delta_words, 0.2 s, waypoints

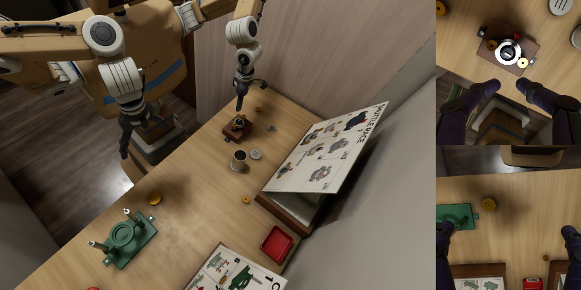R -178 547 351, 0 100 0, 72 0 69, 126, tips 0 -74 146, 0 74 147. L 122 658 605, 0 100 0, -15 0 -99, 18, tips 0 17 146, 0 -17 146. Base. Camera 832, 5 85 53, 100 -6 0

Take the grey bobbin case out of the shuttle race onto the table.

R right 0 tipaway 0 L right 10 down 20 ccw 23 open 1i500500500 B501500500
